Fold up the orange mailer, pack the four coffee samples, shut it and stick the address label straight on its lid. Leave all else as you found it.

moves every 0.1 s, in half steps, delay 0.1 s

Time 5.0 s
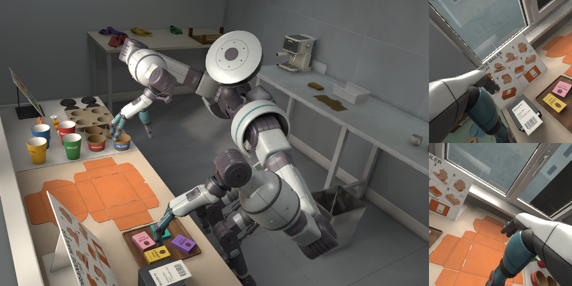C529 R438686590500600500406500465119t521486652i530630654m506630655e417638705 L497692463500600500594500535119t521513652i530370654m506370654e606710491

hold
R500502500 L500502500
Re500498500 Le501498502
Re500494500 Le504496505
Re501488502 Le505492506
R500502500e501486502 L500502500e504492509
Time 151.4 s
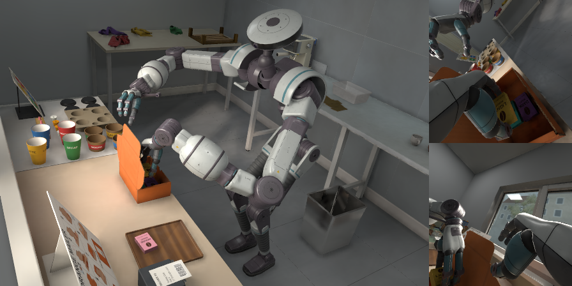C529 R423689636496561420477422442060t521518653i530598654m506599655e461669803 L450729601479597486553500415073t522490653i530397654m506396654e573717556

L492500509
L499500502502500501500
hold
hold
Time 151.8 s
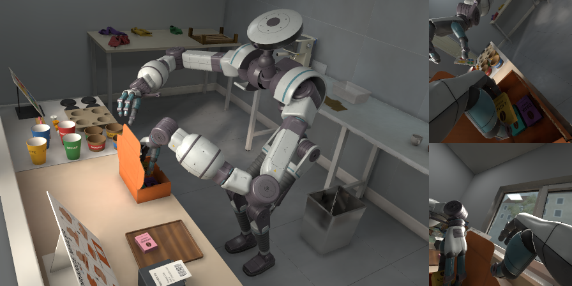C529 R423689636496560420477422442060t521518653i530598654m506599655e461669803 L448729603478597487550500413073t522490653i530397654m506396654e569716557

L488510498500498500500
L477526499500496500500
L468550494
L468568488
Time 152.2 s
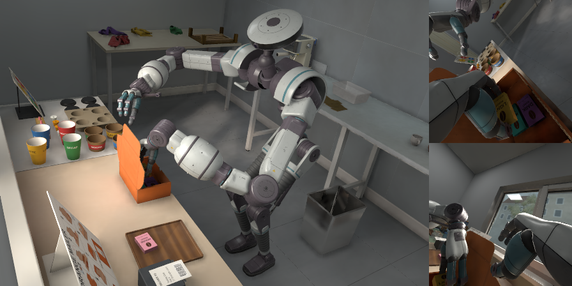C529 R423689636496560420477422442060t521518653i530598654m506599655e461669803 L446732603478597487551500414073t522490653i530397654m506396654e568717558

L479570490
L493560496
L501538498499498502500
L500522500
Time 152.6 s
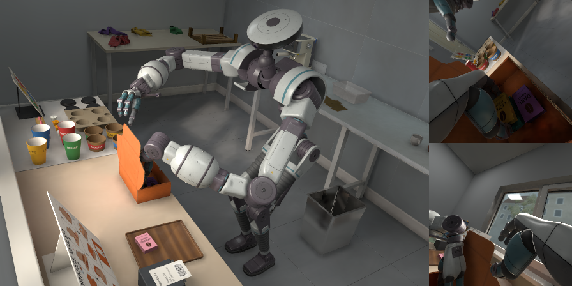C529 R423689636496561420477422442060t521518653i530598654m506599655e461669803 L441746602478597487552500414073t522490653i530397654m506396654e568721562

L500508500
L500504500
hold
hold
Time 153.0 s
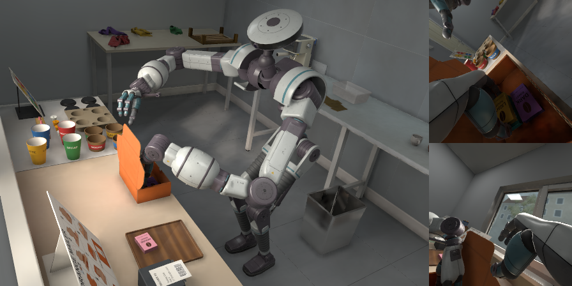C529 R423689636496560420477422442060t521518653i530598654m506599655e461669803 L441748602478597486552500415073t522490653i530397654m506396654e569722562

Lt500493500i500504500m500503500
Lt500498500i500501500m500501500
Lt500501500i500499500m500499500
hold
Lt500501500i500499500m500499500
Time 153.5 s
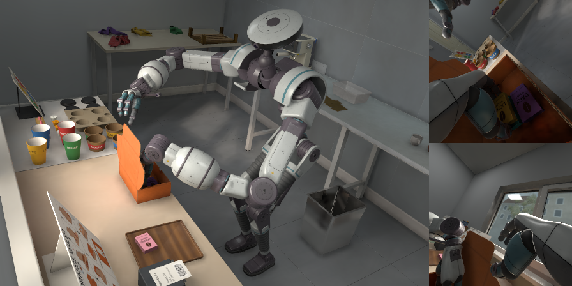C529 R423689636496560420477422442060t521518653i530598654m506599655e461669803 L441748602478597487552500415075t521491653i530396654m506396655e569722562

Li500499500m500499500
Lt500503500i500497500m500497500
Lt500507500i500491500m500493500
Li500492500
Lt500503500i500495500
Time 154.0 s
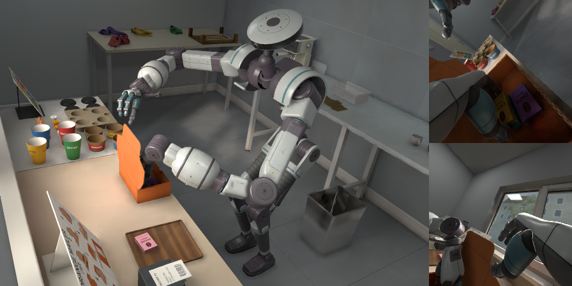C529 R423689636496560420477422442060t521518653i530598654m506599655e461669803 L441748602478597486552500415087t521497653i530389655m506390655e569722562

Lt500499500
L500498500
L500494500
L500484500
L503470503
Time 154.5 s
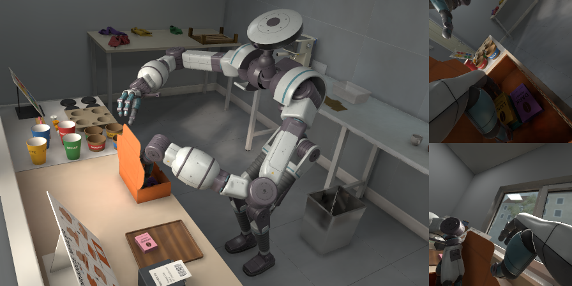C529 R423689636496560420477422442060t521518653i530598654m506599655e461669803 L441747602478597486552500415090t521497653i530387655m506388655e569722562

L512452508
L524438512
L537432505
L549438495
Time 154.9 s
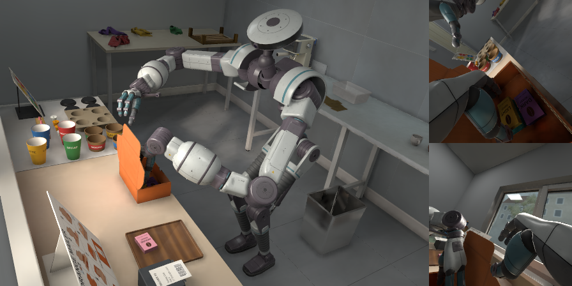C529 R423689636496560420477422442060t521518653i530598654m506599655e461669803 L443740602478597486552500415090t521497653i530387655m506388655e569720560

L558456468501500498500
L564476444503498497500
L565488424
L567494418503498497500
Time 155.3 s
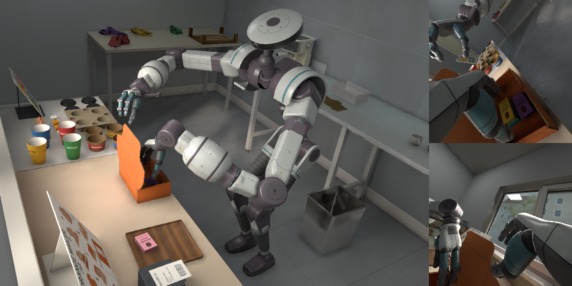C529 R423689636496560420477422442060t521518653i530598654m506599655e461669803 L455728597478597487553500415090t521497653i530387655m506388655e578717554

L568496416502498494500
L566494417
L558496416503498497500
L550500414503498497500
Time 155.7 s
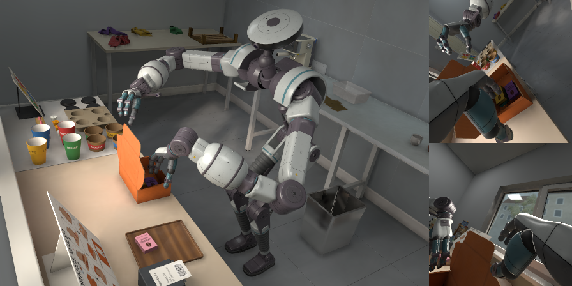C529 R423689636496560420477422442060t521518653i530598654m506599655e461669803 L469727580481597488554500416090t521497653i530387655m506388655e593713547

L530506410501498496500
L507512406501498496500
L486514402501498496500
L475518400501498496500
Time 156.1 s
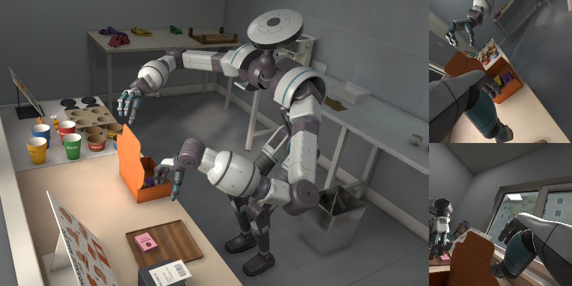C529 R423688636496560420477422442060t521518653i530598654m506599655e461669803 L476728561482598489555501417090t521497653i530387655m506388655e602710543

L471520399
L471520399500496497500
L471518399
L471520402500498497500
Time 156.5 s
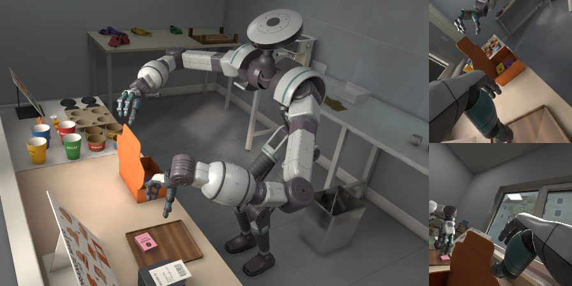C529 R423689636496561420477422442060t521518653i530598654m506599655e461669803 L471732540485598491556501417090t521497653i530387655m506388655e595707542

L473518406500498497500
L473518414
L480512433498498499500
L488508458
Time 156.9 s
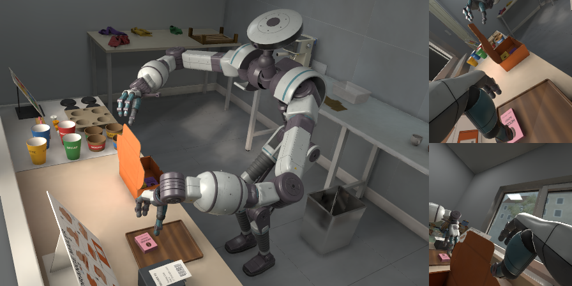C529 R423689636496561420477422442060t521518653i530598654m506599655e461669803 L465736520487599492557501418090t521497653i530387655m506388655e584702542

L493502481
L497500495
hold
hold
